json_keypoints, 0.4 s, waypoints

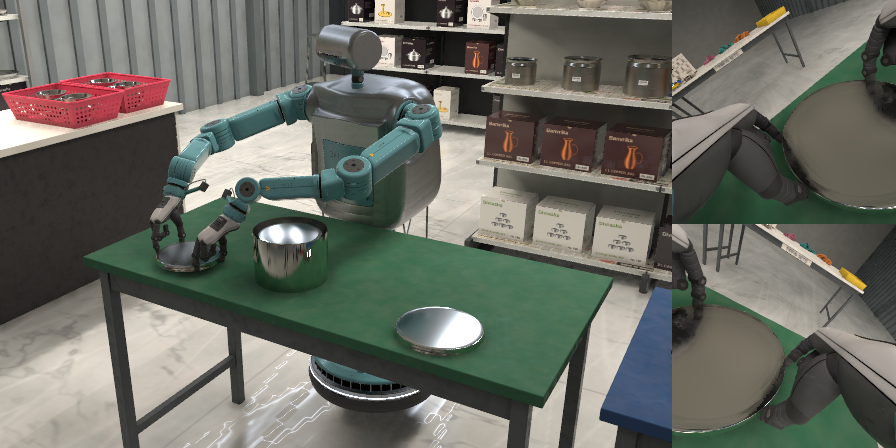R 687 -193 22, 0 22 -98, 100 0 0, 43, tips 12 7 124, 14 87 125, 6 44 66. L 686 -22 22, 0 -22 -98, -100 -1 0, 44, tips 11 -6 124, 13 -87 125, 6 -44 66. Base. Camera 1754 1401 803, -69 -63 -36, -67 74 -1
{"right": {"points": [687.2, -219.1, 139.5, 655.0, -193.2, 22.5, 718.4, -193.2, 22.2], "thumb": [11.6, 7.2, 123.8], "index": [13.8, 87.4, 125.0], "middle": [6.3, 43.8, 65.6]}, "left": {"points": [686.5, 4.8, 138.6, 654.3, -22.1, 21.7, 718.7, -21.6, 21.6], "thumb": [11.1, -5.9, 124.4], "index": [13.4, -86.8, 125.4], "middle": [6.3, -43.7, 66.2]}, "base": [0.0, 0.0, 0.000]}

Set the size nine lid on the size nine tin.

{"right": {"points": [682.1, -205.2, 210.8, 657.8, -178.9, 93.8, 706.3, -178.7, 93.8], "thumb": [15.0, 14.5, 123.9], "index": [15.7, 81.1, 125.2], "middle": [6.3, 43.8, 65.5]}, "left": {"points": [680.9, 12.0, 211.3, 656.4, -15.0, 94.3, 705.7, -14.9, 94.4], "thumb": [15.3, -12.0, 124.2], "index": [15.5, -81.9, 125.3], "middle": [6.3, -43.7, 65.7]}, "base": [-0.3, 0.4, 0.000]}
